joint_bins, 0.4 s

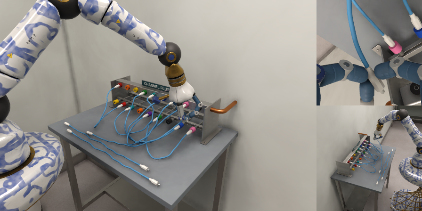R joints 12 38 -24 90 23 37 -61, 577 -286 142, 27 -17 -95, 93 30 21, 9, tips 0 -10 131, 14 8 133, -11 3 131. Torso joints 552. Base. Camera -45 -648 511, 71 58 -41, 63 -78 0

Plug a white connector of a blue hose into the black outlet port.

128 146 142 107 118 115 102 0 128 128 128 128 128 128 128 128 128 128 128 128 128
